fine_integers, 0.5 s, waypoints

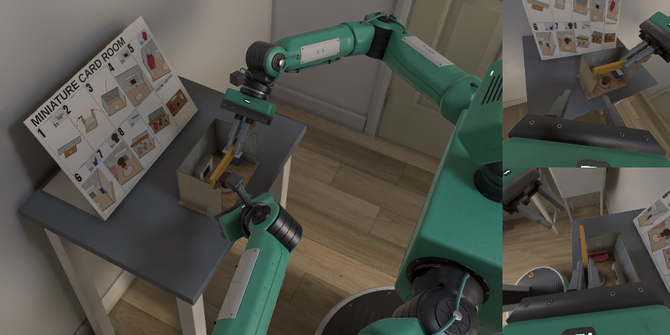R 572 -16 151, 1 74 -67, 100 -1 0, 7. L 507 136 158, 68 -40 -62, -50 -86 2, 60. Base. Camera 184 718 1103, 27 -57 -78, -90 -44 2
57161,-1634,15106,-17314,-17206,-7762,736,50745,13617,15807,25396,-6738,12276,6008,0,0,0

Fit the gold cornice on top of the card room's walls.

57156,-1676,14935,-17233,-17283,-7723,42,50728,13582,15819,25387,-6729,12261,6008,2,4,2
